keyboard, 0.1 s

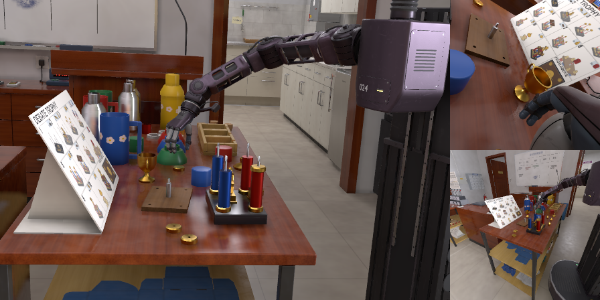R -122 406 1678, 0 100 0, -65 0 -76, 49, tips 13 8 104, 20 70 105, 5 71 105, -8 34 55, -18 33 50. Base. Camera 1245, 1 23 97, 100 -5 0

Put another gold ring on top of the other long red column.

> a1 f5 w3
